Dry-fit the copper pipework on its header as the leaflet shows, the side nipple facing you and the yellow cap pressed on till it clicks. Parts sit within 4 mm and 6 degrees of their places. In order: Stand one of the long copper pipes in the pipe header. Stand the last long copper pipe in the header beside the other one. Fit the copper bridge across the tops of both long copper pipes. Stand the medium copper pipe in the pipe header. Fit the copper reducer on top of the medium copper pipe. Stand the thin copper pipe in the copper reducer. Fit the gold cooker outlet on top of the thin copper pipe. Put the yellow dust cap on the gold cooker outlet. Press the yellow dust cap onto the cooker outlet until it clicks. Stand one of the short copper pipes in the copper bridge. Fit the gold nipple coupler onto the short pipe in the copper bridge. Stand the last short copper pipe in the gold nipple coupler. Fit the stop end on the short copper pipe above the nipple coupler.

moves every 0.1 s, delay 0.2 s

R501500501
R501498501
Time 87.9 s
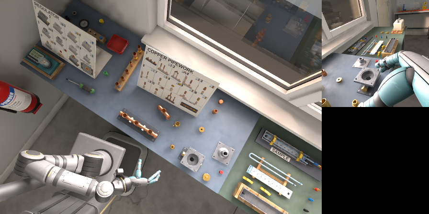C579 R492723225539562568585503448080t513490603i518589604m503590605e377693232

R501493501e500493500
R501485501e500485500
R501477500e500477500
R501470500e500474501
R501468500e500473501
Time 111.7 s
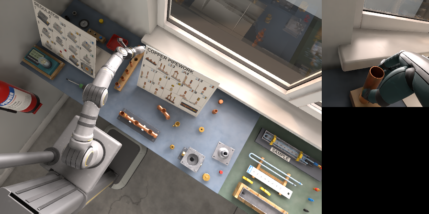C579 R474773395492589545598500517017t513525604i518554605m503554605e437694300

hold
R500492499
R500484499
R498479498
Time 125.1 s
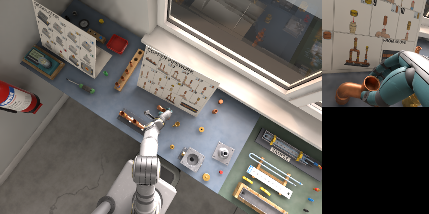C579 R511773298484591539593500538022t513521604i518556605m504556605e493663229

Ri499496499
hold
hold
R500495499
R498489499500499501500
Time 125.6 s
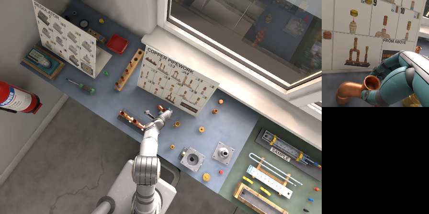C579 R511773298484591539593500538022t513522604i518556605m504557605e493663229

R492481499500497501500
R484474498500496500500
R474465496500495500500
R467458495500494500500t500506499i500495499m500497499
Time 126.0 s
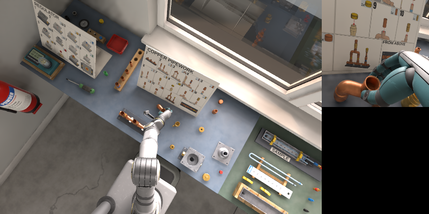C579 R510770297484591539592500539022t513522604i517557605m504557606e492661227

R463452494500493500500t500507498
R461450494499492500500t500508498i500494499
R459450493499491500500
R457453491499489500500m500497499
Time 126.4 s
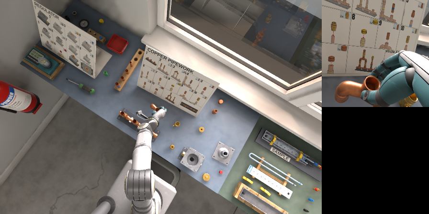C579 R500758296482591538590500544021t513522604i518556605m504556605e488654218

R453458488499489500500
R449465485499490500500
R449474484500492500500
R452481484500493501500
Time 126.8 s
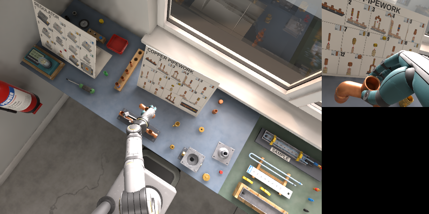C579 R486742294478591535584500554021t512522604i518556606m504556605e486647205

R461488487501495501500
R471493490
R483496494500498501500
hold
